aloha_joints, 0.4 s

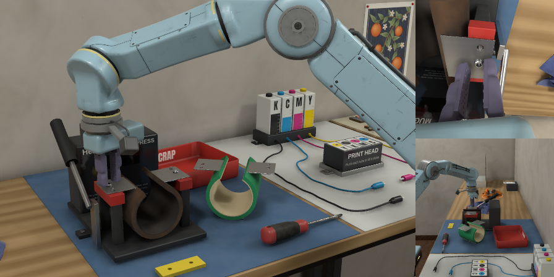R joints -47 42 4 68 -27 82 7, 468 465 130, 1 0 -100, -34 94 -1, 18. Torso joints 416. Camera -409 760 497, 83 -47 -31, -49 -87 0
[-0.816, 0.739, 0.069, 1.192, -0.468, 1.434, 0.130, 0.25, 0.416]

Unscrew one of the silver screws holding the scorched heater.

[-0.917, 0.754, -0.145, 1.168, -0.319, 1.458, 0.919, 0.24, 0.416]
